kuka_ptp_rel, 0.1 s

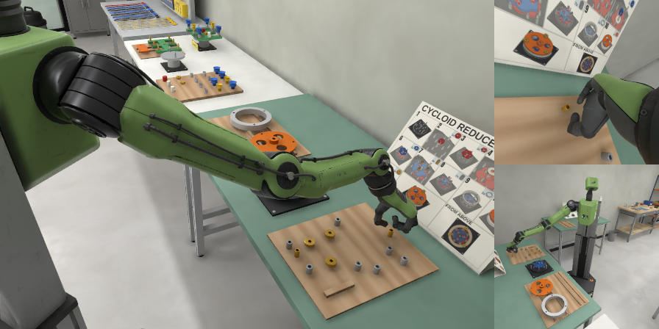R joints 39 38 38 -64 53, 523 -618 884, -8 4 -100, 26 -96 -5, 12, tips 18 28 107, 18 67 108, 7 44 74, -10 40 66. Torso joints 790. Base. Camera -292 -606 1570, 73 38 -56, 47 -88 2

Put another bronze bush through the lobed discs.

PTP_REL {A1 0.28, A2 0.00, A3 -0.64, A4 0.38, A5 -0.02}
GRIP(11.8)
